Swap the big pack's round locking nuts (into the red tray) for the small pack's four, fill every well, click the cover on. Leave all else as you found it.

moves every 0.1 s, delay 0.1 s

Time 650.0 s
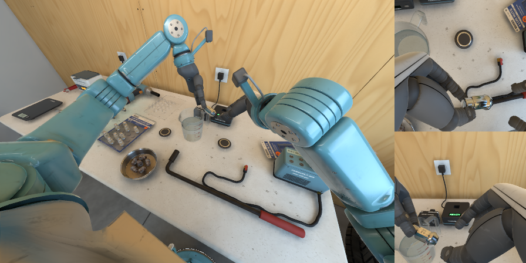C546 R518557330443571543561500580020t515523625i515571626m507544574e577568262 L502560342528548417487416447003t515466624i516441625m507455562e428549335 E530545

B497559505
B496562505
B496565504
R499500500 B496567504
B497569505
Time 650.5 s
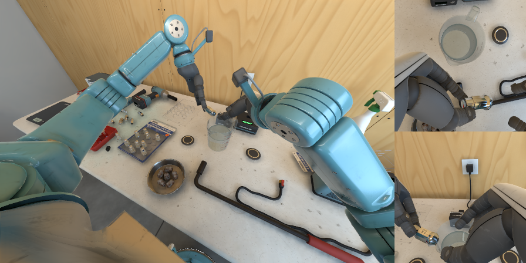C546 R518557330443571543561500580020t515523625i515571626m507544574e580568261 L502560342529548417487416447003t515466624i516441625m507455562e431549333 E530545

B497570505
B496571505
B495571505
B496571505
B496571505
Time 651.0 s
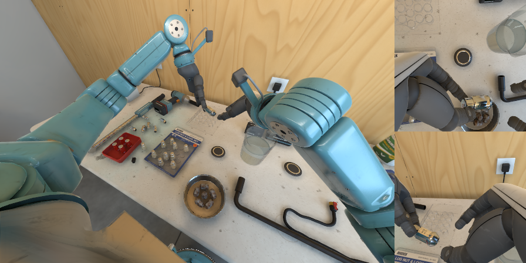C546 R518557331443571543561500580020t515523625i515571626m507544574e577568263 L502560342529548417487416447003t515466624i516441625m507455562e427549335 E530545

B496571505
B496570505
B496568505
B497566505
B497563505
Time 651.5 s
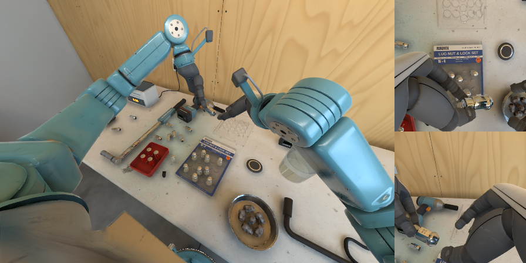C546 R518557331444571543561500580020t515523625i515571626m507544574e577568263 L502560342529548417487416447003t515466624i516441625m507455562e428549335 E530545

B497561505
B497558504
B497555503
B497551503
B497547504
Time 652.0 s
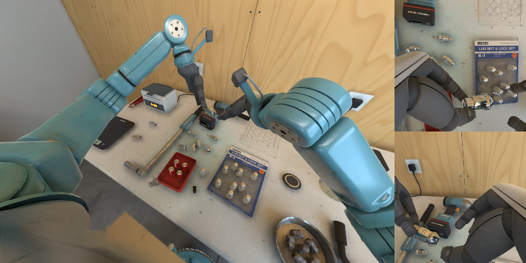C546 R518557330444571543561500580020t515523625i515571626m507544574e580568260 L502560342529548417487416447003t515466624i516441625m507455562e431549333 E530545

B497543504
B498538503
B499534502
B499529502
B499524502
